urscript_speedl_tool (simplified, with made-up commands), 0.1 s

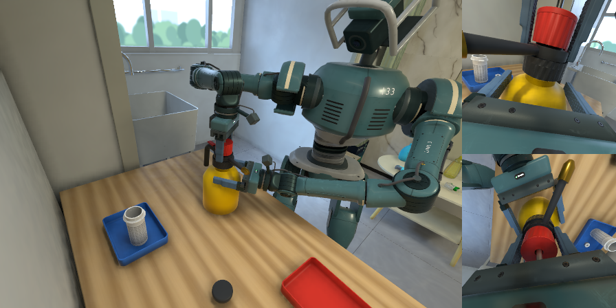R 2 329 579, 0 100 0, -33 0 -94, 59. L 1 393 579, -97 -3 24, 24 0 97, 105. Base. Camera 534, 4 50 87, 100 -7 0

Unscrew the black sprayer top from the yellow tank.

right: speedl(in_tool([0.000, -0.001, -0.020, 0.02, 0.01, -0.25]), a=5)
right: rq_move(141)
left: speedl(in_tool([0.000, 0.000, 0.000, 0.00, 0.00, 0.00]), a=5)
left: rq_move(25)
set_base([0.000, 0.000, 0.00])
